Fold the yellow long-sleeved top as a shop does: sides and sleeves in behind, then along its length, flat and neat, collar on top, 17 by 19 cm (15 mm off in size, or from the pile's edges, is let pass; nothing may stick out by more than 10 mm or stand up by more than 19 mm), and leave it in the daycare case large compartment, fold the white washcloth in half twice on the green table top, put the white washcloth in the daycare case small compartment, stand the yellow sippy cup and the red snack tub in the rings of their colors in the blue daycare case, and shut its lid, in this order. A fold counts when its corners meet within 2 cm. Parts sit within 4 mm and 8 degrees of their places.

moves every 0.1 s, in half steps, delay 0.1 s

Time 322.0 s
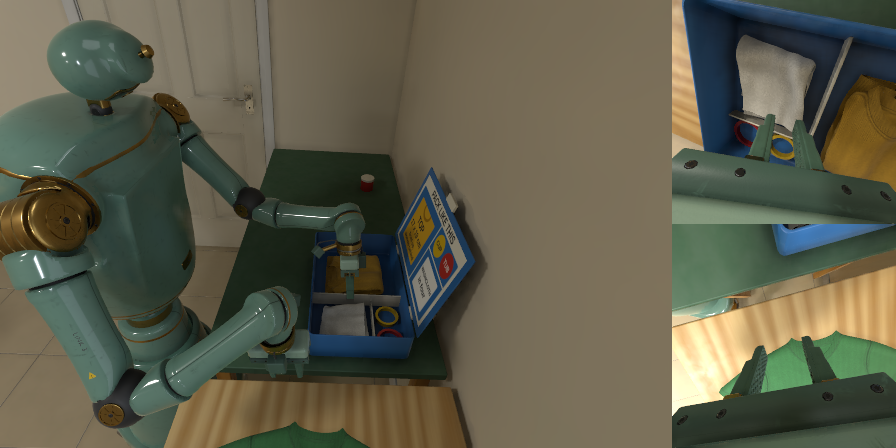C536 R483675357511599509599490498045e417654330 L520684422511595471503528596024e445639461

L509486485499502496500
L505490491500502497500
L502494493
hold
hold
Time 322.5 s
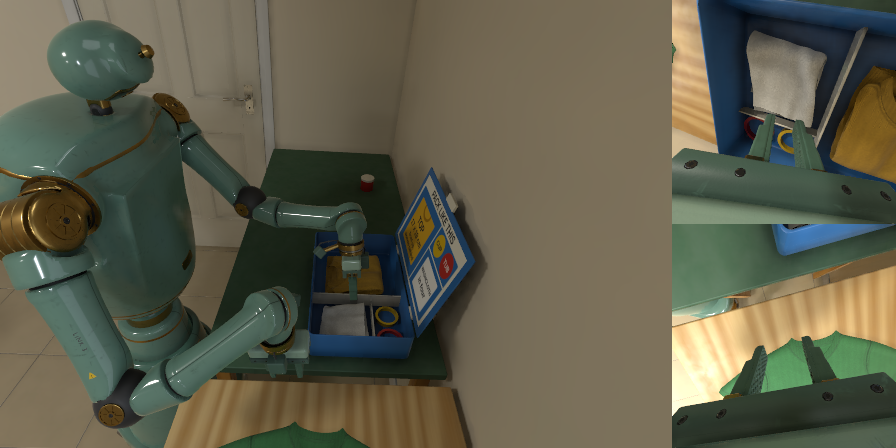C536 R483675357511599509599490498045e417654330 L521682419513595471505528596024e446637460

hold
hold
hold
L498500501
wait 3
R502498503500500500497 L496490511499492498503
R506496505499500498500 L490478523497484500507
R512494509499500498497 L484464535498476501500
R515492509499500498493 L480456543498470501504
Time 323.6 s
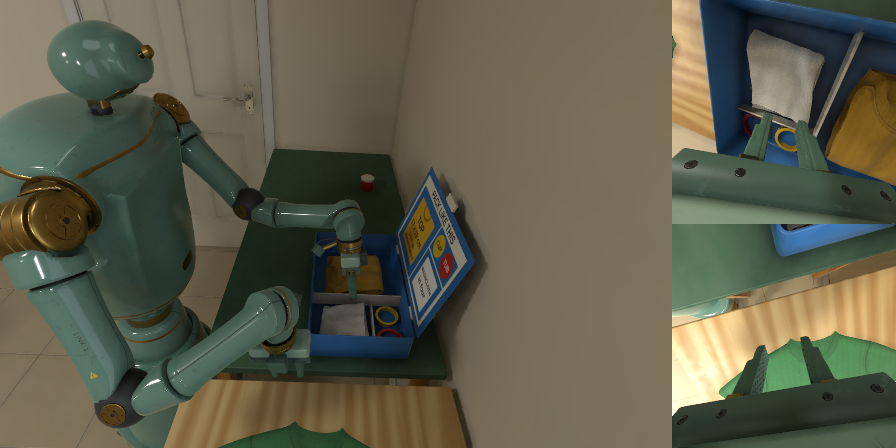C536 R484674358511599508599489498039e418654331 L520680423515595471498530596031e443641462

R517492509498500497500 L480454546498466501500
R517492512498502497496 L480456546497464502504e488524534
R518494514 L480462540497464502500
R519496515500500497497 L479470539497464502503
R519498515499500496500 L481478535496466505500
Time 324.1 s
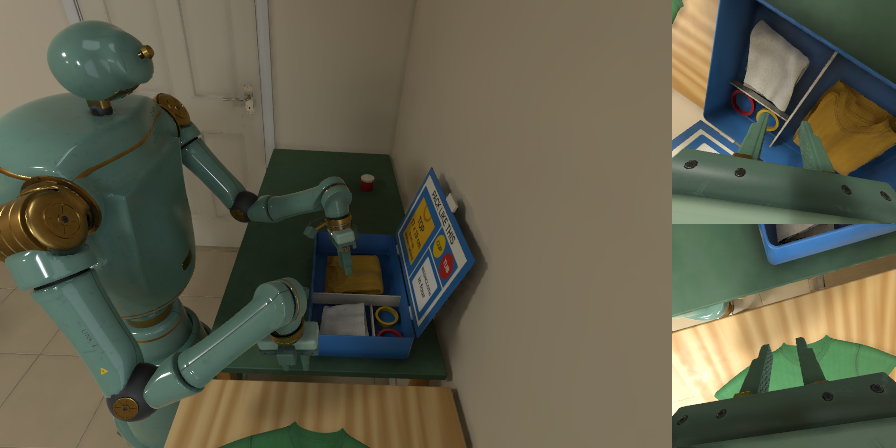C536 R489673361513599507599488497028e423653334 L515669434523594475469532590042e439648469

R519498515 L480486530496466508503
R522498519498500497500 L481490527496466511500
R523500520498500497495 L479492526494466512500
R524500522 L478492524493468513500
R524500525500500497497 L477494523493468513505
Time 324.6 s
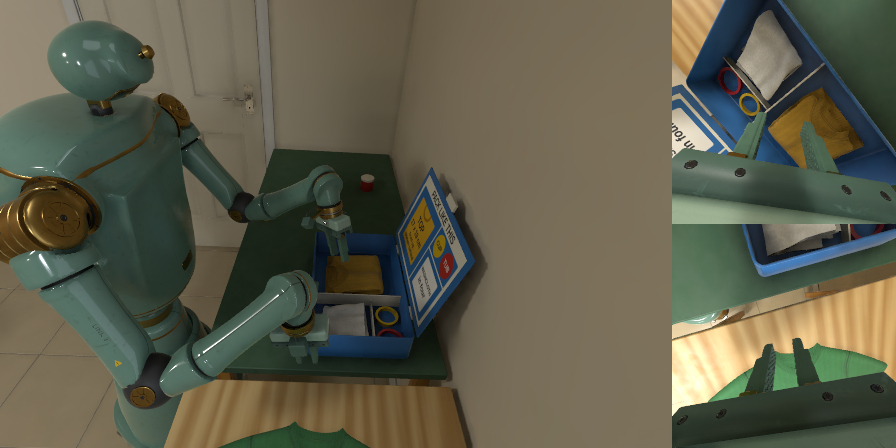C536 R494673366515599506599485498023e427653340 L510666441523595477441532574045e437651473

R524500525499500496500 L477494523493468513500
R527500525 L479494521493468513500
R528500526 L477494520493468513500
R526500528498500497495 L480494520495468514505
R526500528 L480494520495468514500
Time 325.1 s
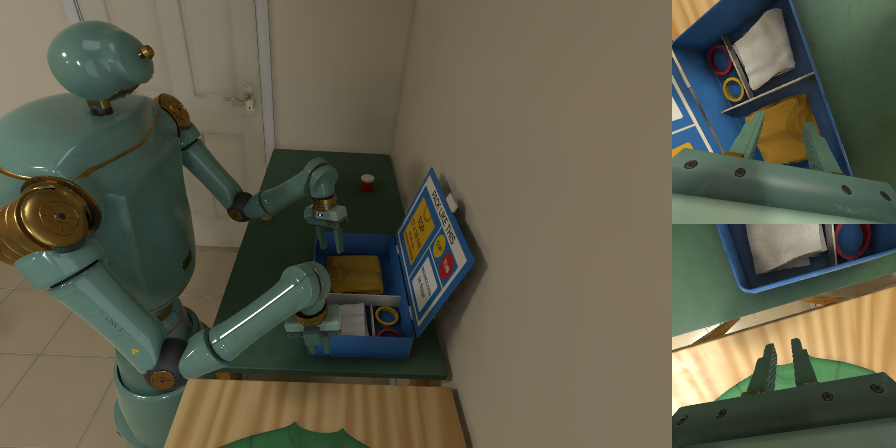C536 R502673373517598505599483498015e432652348 L504664447519595477419529551055e435652477

R526502528499500496500 L481494517493468513503
R528502529e516492531 L479496516493468513500
R528502529499500496495 L479496516494470512500e498502534
R526500528 L481496517494470512500e499500541
R526500528498500497500 L481496517493468513505e500500543
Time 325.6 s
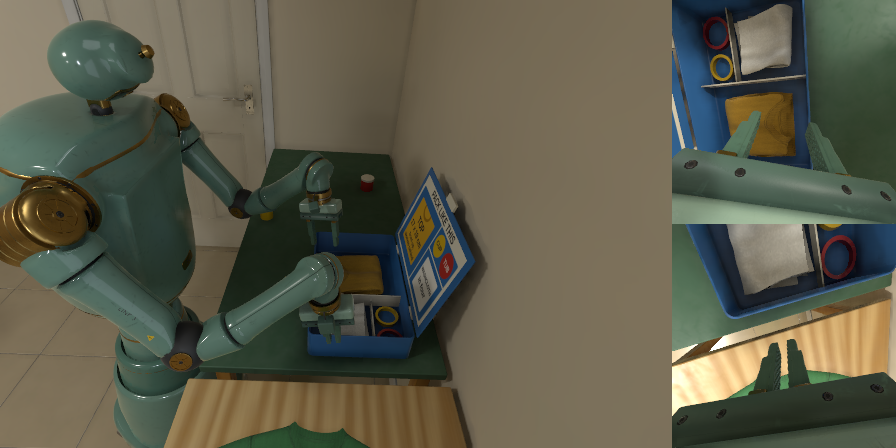C536 R509673380520598504598480498010e436650357 L499663451516596476405521524058e435653484

R526502528 L483496513493468513500e499498538
R525502526499500496500 L484498512493468513500e500498536
R525502526499500496500 L485498514493468513500e499498531
R522502526499500496496 L485498514493468513505e495500526
R523502523 L487496513493468510500e495500524
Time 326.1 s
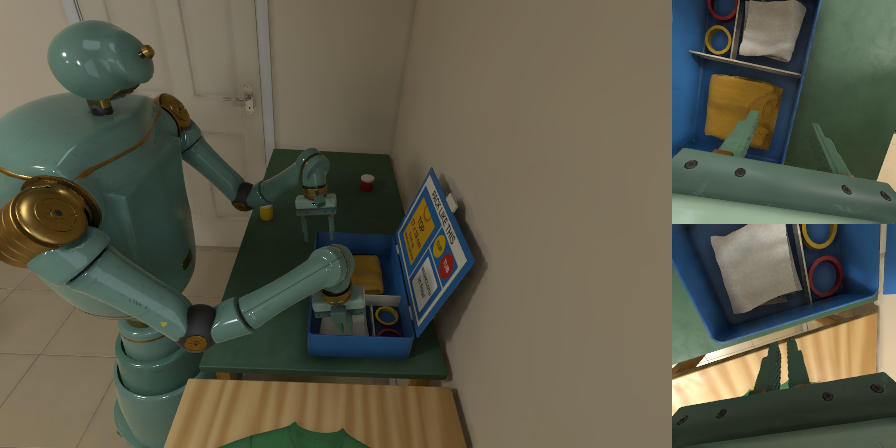C536 R516674387522598503598478498007e440647365 L495662455512596474401511494068e434653493

R521502521498500497495 L489498511493468510503e495500519
R520504520 L491498512493468510500e494502515
R519502518499500496500 L494498512493468510500e492504506
R516506518 L494498512492466503500e484512495
R514508515 L496498511493466498504
